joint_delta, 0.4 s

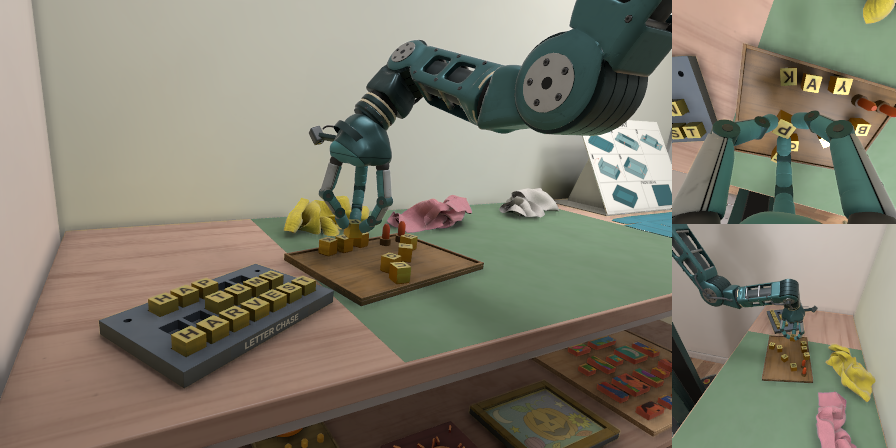R joints 20 22 82 41 -95 101, 519 -82 81, 6 -1 -100, -43 -90 -2, 21, tips 0 -17 151, 17 10 153, -17 10 153. Torso joints 751. Camera 109 419 248, 64 -72 -26, -73 -68 6

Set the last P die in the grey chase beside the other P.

R482502515512423362485t500506498i486495494m514494494
